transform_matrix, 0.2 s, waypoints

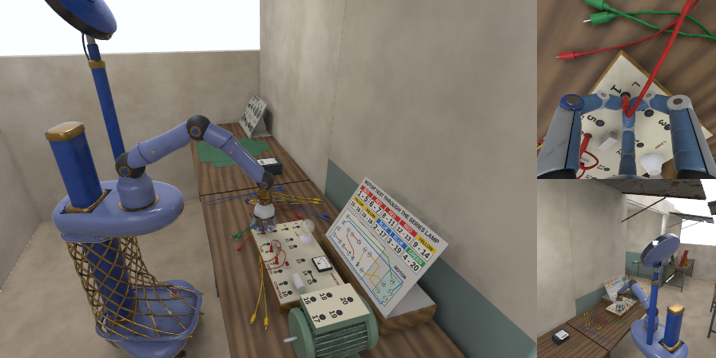R 596 -15 70, -3 4 -100, 88 47 0, 7, tips 0 -14 133, 11 7 132, -5 6 129. Base. Camera 642 -1081 909, -2 88 -48, 100 3 1
matrix: -0.474 0.880 -0.026 0.596 0.879 0.474 0.040 -0.015 0.048 -0.004 -0.999 0.070; gripper: 0.007; thumb: 0.000 -0.014 0.133; index: 0.011 0.007 0.132; middle: -0.005 0.006 0.129
base: 0.000 0.000 0.000

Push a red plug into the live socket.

matrix: -0.474 0.880 -0.005 0.597 0.880 0.474 -0.002 -0.017 0.000 -0.006 -1.000 0.067; gripper: 0.000; thumb: 0.000 -0.003 0.126; index: -0.001 -0.001 0.123; middle: 0.000 0.001 0.125
